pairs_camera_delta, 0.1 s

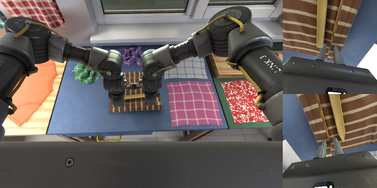R 39 35 730, 0 42 91, -5 -91 42, 24. L -103 42 727, 0 43 90, 4 90 -43, 24. Base. Head 0 62. Camera 1474, 0 -47 -88

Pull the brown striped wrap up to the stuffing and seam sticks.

R: position x=+0 y=-5 z=+3 grip=+4 | L: position x=+0 y=-4 z=+3 rotation rx=+0.5 ry=+0.0 rz=+0.0 grip=+4 | head pan=-0.2 tilt=+0.0
